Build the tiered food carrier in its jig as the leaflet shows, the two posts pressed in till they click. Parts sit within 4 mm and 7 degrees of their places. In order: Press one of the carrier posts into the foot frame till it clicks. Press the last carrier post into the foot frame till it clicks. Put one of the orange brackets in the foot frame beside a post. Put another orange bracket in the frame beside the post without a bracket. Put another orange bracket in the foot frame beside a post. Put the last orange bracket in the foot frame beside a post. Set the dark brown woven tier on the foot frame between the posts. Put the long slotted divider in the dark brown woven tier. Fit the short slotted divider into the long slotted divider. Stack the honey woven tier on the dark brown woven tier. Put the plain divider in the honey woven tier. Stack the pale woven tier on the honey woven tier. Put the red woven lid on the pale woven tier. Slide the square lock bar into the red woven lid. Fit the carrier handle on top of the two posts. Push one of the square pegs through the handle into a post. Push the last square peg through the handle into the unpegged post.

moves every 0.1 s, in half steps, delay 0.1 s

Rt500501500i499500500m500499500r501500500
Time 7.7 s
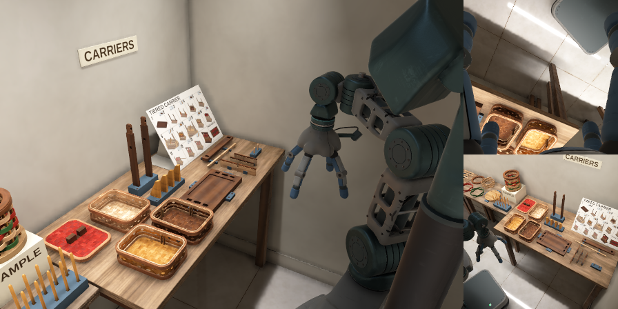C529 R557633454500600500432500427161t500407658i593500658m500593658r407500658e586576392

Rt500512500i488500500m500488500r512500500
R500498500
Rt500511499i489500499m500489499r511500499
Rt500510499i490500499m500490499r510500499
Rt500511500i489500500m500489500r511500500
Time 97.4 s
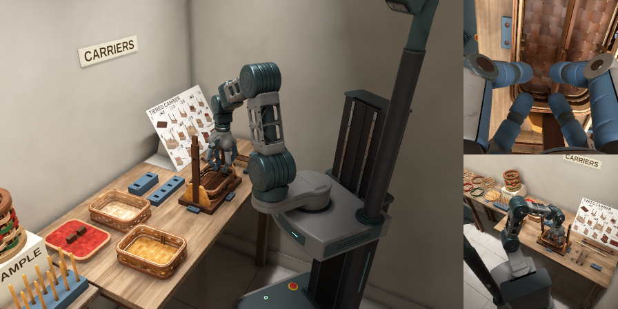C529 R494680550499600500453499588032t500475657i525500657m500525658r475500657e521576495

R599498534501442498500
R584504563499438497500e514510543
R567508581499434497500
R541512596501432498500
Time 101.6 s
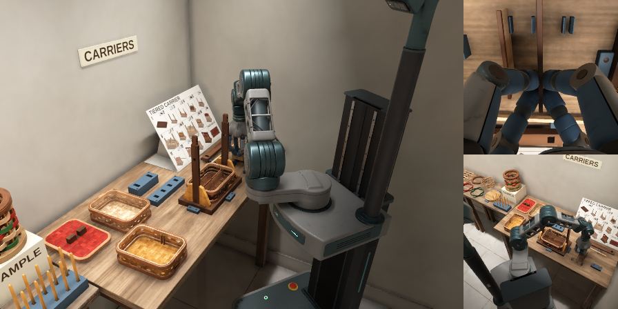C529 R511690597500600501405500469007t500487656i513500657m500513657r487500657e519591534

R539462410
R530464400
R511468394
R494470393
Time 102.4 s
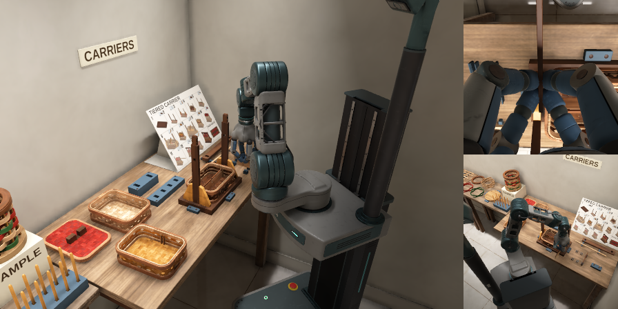C529 R513676558501600502405501470007t500487656i513500657m500513657r487500657e526575495

R405484457
R398488478
R397494497
R403500508
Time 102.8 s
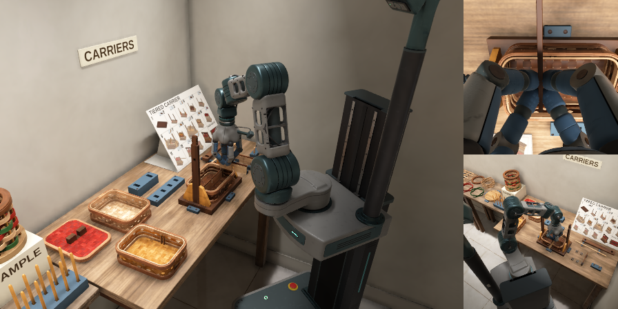C529 R494673547501600501405502470007t500487656i513500657m500513657r487500657e523575490

R422508514e460522531
R443516515e469522526
R470522509
R489526506
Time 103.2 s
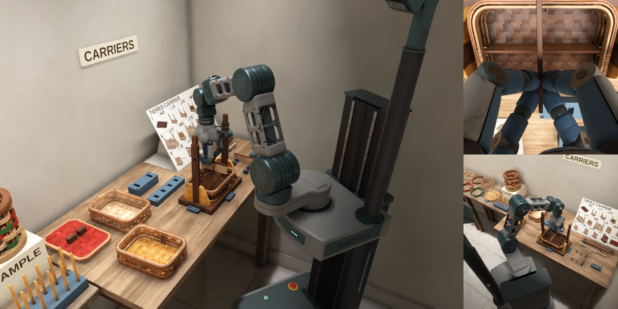C529 R477674550502600501405502470007t500487656i512500657m500512657r487500657e514579496

R499522502
R502514501
R502508501
hold
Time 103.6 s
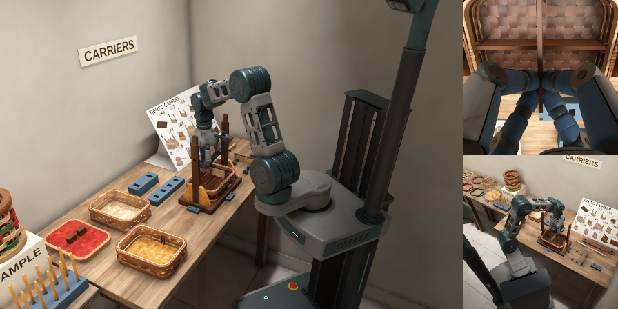C529 R476679550501600501405501470007t500487656i512500657m500512657r487500657e513580498

hold
hold
R501502498
R501506498
R500508500
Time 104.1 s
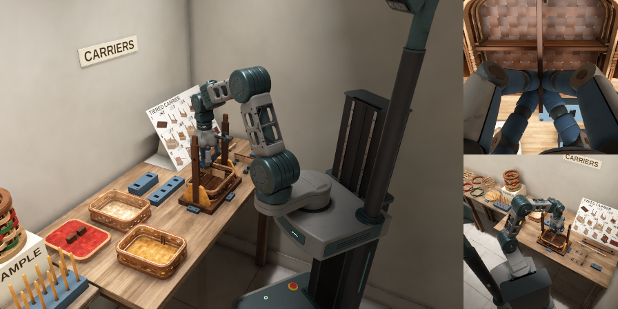C529 R476679550501600501405501470007t500487656i512500657m500512657r487500657e513580498

R500510500
R500514500
R500514500
R500508500
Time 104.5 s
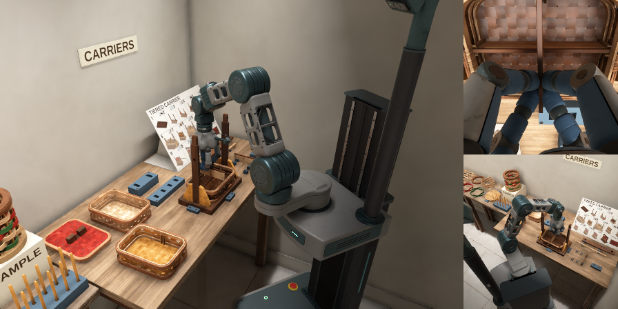C529 R476682550501600501405501470007t500487656i512500657m500512657r487500657e512581499

hold
R500500500
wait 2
R500502500
R500506500
